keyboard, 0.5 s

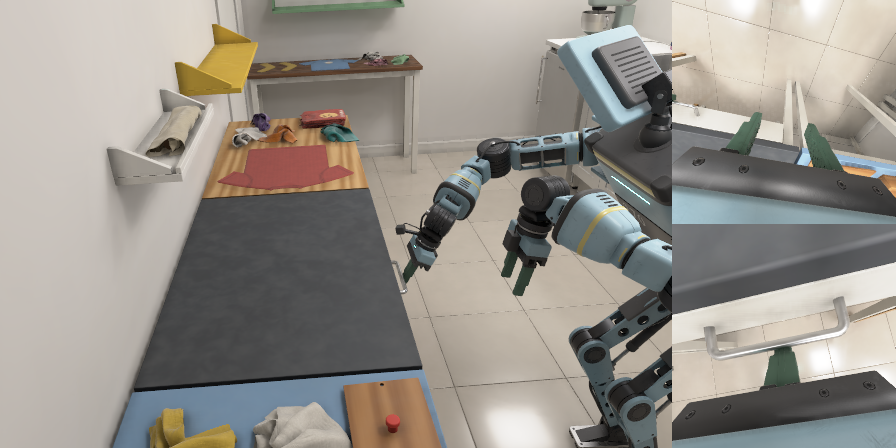R 166 890 1341, -45 89 -1, -7 -3 100, 0. L 354 671 986, -21 98 -2, 7 0 -100, 61. Base. Camera 1600, -2 46 89, 100 4 0

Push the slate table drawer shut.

R> d4 f1
